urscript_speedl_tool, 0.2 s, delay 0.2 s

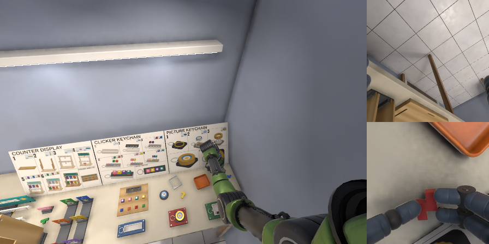R 206 910 477, 0 100 1, -90 0 43, 13, tips 0 -16 129, 12 15 131, -12 15 131. L -582 775 -127, -33 94 -5, -49 -22 -84, 126, tips 0 75 145, 12 -74 147, -12 -74 147. Base. Camera 1751, 0 69 72, 100 0 0

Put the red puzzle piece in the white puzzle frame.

speedl(in_tool([-0.006, 0.019, -0.046, -0.41, -0.36, 1.26]), a=5) # right
rq_move(255) # right
set_thumb([0.000, 0.000, 0.000]) # right
set_index([0.000, 0.000, 0.000]) # right
set_middle([0.000, 0.000, 0.000]) # right
speedl(in_tool([0.000, 0.000, 0.000, 0.00, 0.00, 0.00]), a=5) # left
rq_move(0) # left
set_thumb([0.000, 0.000, 0.000]) # left
set_index([0.000, 0.000, 0.000]) # left
set_middle([0.000, 0.000, 0.000]) # left
set_base([0.000, 0.000, 0.00])
